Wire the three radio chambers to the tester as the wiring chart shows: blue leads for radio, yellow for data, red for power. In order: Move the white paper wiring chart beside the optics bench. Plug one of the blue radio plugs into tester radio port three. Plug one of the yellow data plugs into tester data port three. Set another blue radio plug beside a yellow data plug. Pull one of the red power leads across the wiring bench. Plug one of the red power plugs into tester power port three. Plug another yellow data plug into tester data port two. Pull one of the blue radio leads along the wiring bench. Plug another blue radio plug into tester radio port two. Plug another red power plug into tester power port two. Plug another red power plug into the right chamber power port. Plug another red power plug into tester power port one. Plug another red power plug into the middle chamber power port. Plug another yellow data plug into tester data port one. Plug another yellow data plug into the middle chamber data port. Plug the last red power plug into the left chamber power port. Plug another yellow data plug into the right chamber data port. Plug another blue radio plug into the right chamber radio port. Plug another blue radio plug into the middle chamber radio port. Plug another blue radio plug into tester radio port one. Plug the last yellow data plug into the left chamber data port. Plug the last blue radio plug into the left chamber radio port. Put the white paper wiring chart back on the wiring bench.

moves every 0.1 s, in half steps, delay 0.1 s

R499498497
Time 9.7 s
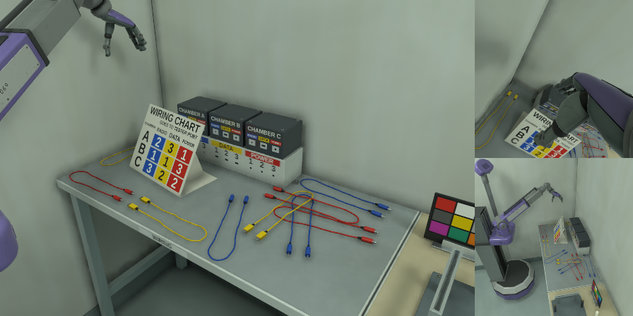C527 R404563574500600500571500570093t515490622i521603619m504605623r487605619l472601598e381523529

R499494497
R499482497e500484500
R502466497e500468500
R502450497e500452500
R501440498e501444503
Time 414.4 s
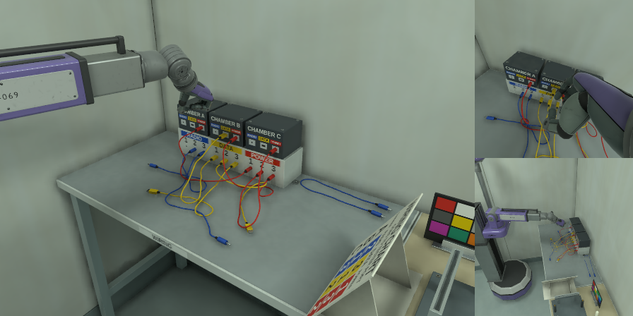C527 R461600525471592527572502570006t517530604i518566605m506536586r492531578l482532570e438554475

hold
hold
B503499500
B513497500
B526494500
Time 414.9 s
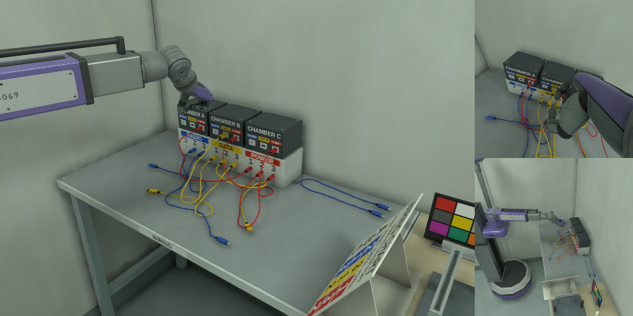C527 R462600525471592527572502570006t517530604i518566605m506536586r492531578l482532570e440555476

B539490500
B548488500
B553486499
B555486499
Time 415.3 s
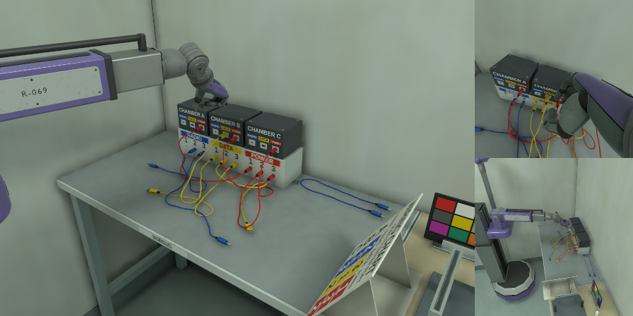C527 R477600534471592527572502570006t517530604i518566605m506536586r492531578l482532570e457554485

B549488500
B542490500
B531492500
B517495500
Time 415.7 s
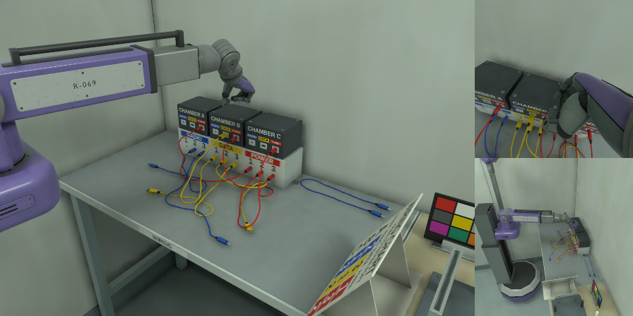C527 R496601545471592526572503569006t517530604i518566605m506536586r492531578l482532570e472554495

hold
hold
hold
hold
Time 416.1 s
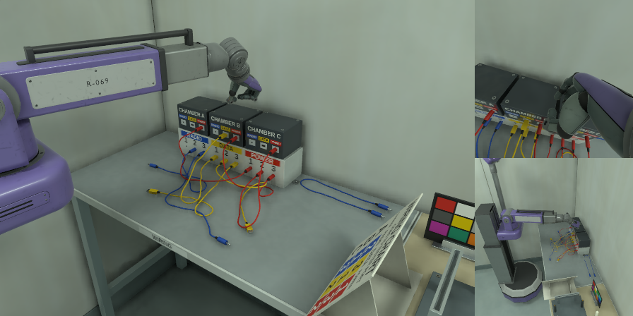C527 R496600546471592527572502569006t517530604i518566605m506536586r492531578l482532570e473554495

R502500501
hold
hold
R500500496500498500500
R500508486499488497500
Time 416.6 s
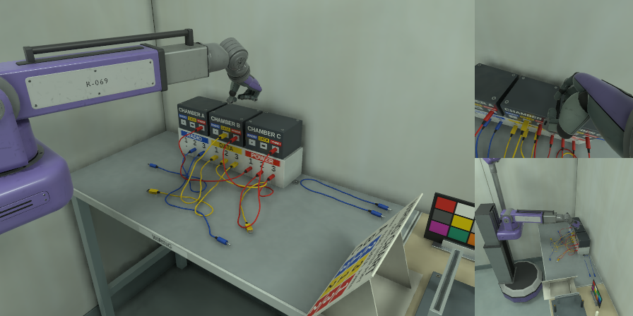C527 R497600546471592527572502570006t517530604i518566605m506536586r492531578l482532570e474555495

R500520469496474495500
R500536451492456490500
R503550436491444487500
R500554429492436486500
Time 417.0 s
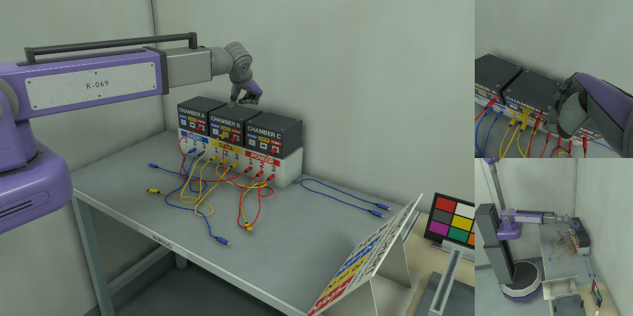C527 R497606539471594517556502583006t517530604i518566605m506536586r492531578l482532570e479559490

R501554427493434484500
R499554426493434484500
R501554427495434485500
R499554426497432486500
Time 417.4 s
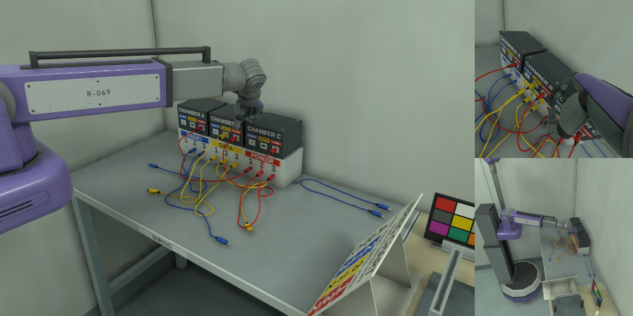C527 R497618523478598501511502599006t517530604i518566605m506536586r492531578l482532570e486566483

R501552427499432487500
R501548427499432490500
R502546428500432493500
R502546428498430496500
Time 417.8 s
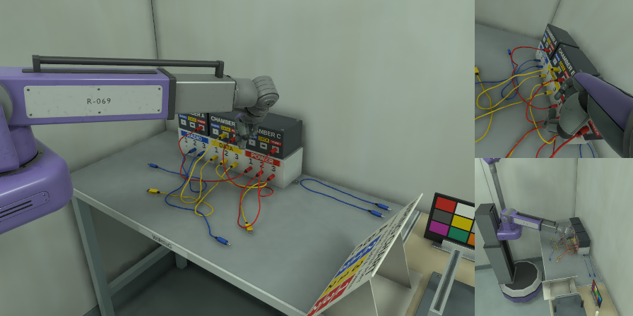C527 R497627511487599494472502596006t517530604i518566605m506536586r492531578l482532570e494574477

R501544430497430498500
R504540434494428501500
R503540436493428503500
R506540438492430502500
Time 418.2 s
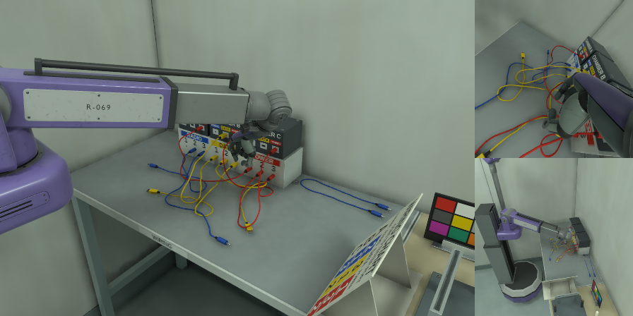C527 R498635498492599488432504573006t517530604i518566605m506536586r492531578l482532570e502581476

R505540439491432504500
R504540444489430503500
R503542446487430501500
R503542450487430499500
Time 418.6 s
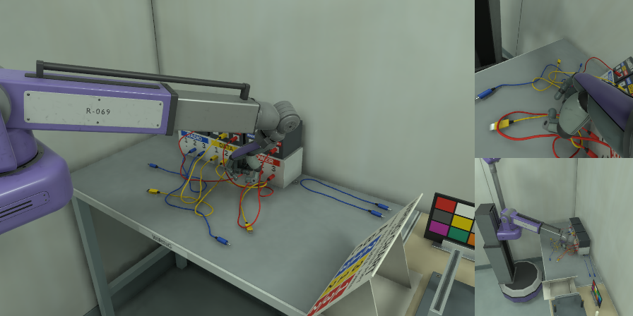C527 R499643486498598481406505535006t517530604i518566605m506536586r492531578l482532570e505588480

R501546453487432499500
R503544462488438497500
R502540471488448497500
R501530479490460496500
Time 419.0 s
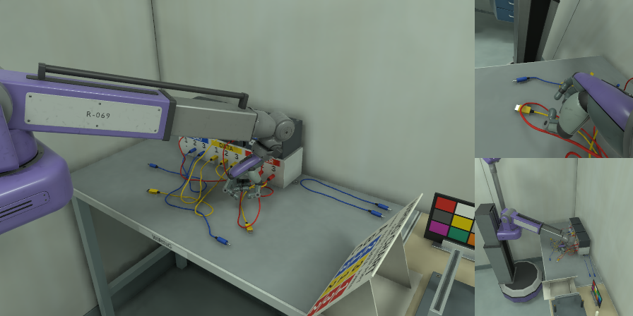C527 R499652478508597476401506492006t517530604i518566605m506536586r492531578l482532570e501596486

R501522487493472496500
R500514493497484498500
R499506497498492499500
R499502497498496499500
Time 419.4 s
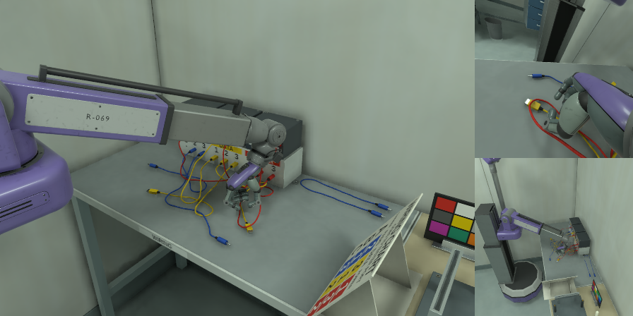C527 R500657476513596474403507475006t517530604i518566605m506536586r492531578l482532570e498600488

hold
hold
hold
R502508497t500503500i500497499
